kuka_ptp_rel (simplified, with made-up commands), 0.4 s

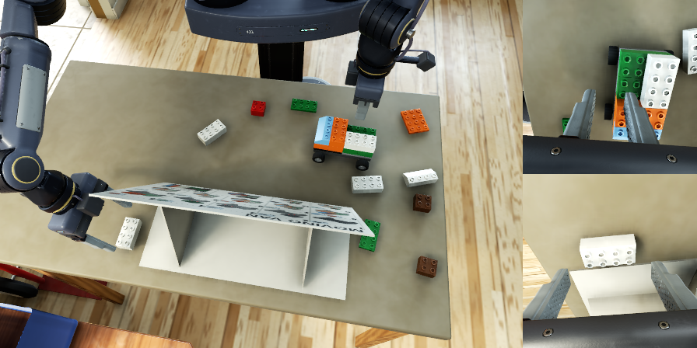R joints 39 72 42 45 -37 69 -90, 625 -350 58, 8 40 -91, -98 19 0, 84. L joints -4 38 3 118 -42 34 -60, 393 159 112, 0 0 -100, 97 -25 0, 30. Torso joints 528. Base. Camera 895 -20 773, -47 -5 -88, 0 100 -5

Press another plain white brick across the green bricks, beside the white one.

R: PTP_REL {A1 -0.42, A2 2.53, A3 -0.67, A4 -1.41, A5 -0.32, A6 -1.42, A7 -0.68}
